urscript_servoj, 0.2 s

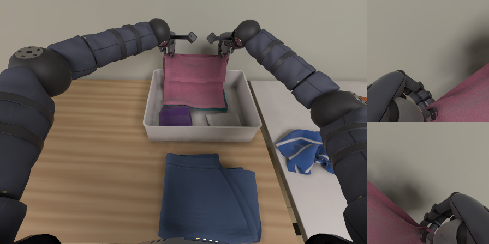R joints 74 25 -63 66 39 -57 36, 780 -168 1010, 27 0 -96, 96 8 27, 2, tips 15 44 123, 21 61 126, 3 60 126, -13 52 122, -27 54 109. L joints 92 13 -98 58 51 -49 58, 784 52 1014, 28 1 -96, -96 8 -28, 2, tips 19 -44 123, 21 -62 126, 4 -59 125, -13 -53 122, -28 -54 109. Torso joints 692. Base. Head 0 53. Camera 125 0 1395, 61 0 -80, 0 -100 0
servoj([1.2889, 0.4426, -1.0972, 1.1479, 0.6747, -0.9934, 0.6252]) # right
rq_move(251) # right
set_thumb([0.015, 0.044, 0.123]) # right
set_index([0.021, 0.061, 0.126]) # right
set_middle([0.003, 0.060, 0.126]) # right
set_ring([-0.013, 0.052, 0.122]) # right
set_little([-0.027, 0.054, 0.109]) # right
servoj([1.6005, 0.2189, -1.7039, 1.0043, 0.8889, -0.8594, 1.0196]) # left
rq_move(251) # left
set_thumb([0.019, -0.044, 0.123]) # left
set_index([0.021, -0.062, 0.126]) # left
set_middle([0.004, -0.059, 0.125]) # left
set_ring([-0.013, -0.053, 0.122]) # left
set_little([-0.028, -0.054, 0.109]) # left
set_torso([0.692])
set_base([0.000, 0.000, 0.0000])
set_head([-0.0011, 0.9200])

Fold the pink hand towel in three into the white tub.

servoj([1.2697, 0.4234, -1.0997, 1.1054, 0.6485, -0.9441, 0.6260]) # right
rq_move(255) # right
set_thumb([0.019, 0.069, 0.110]) # right
set_index([0.020, 0.041, 0.118]) # right
set_middle([0.004, 0.050, 0.122]) # right
servoj([1.5719, 0.2061, -1.7074, 0.9693, 0.8581, -0.8250, 1.0282]) # left
rq_move(255) # left
set_thumb([0.020, -0.067, 0.110]) # left
set_index([0.020, -0.041, 0.119]) # left
set_middle([0.005, -0.051, 0.121]) # left
set_base([0.000, 0.000, 0.0005])
set_head([-0.0011, 0.9221])
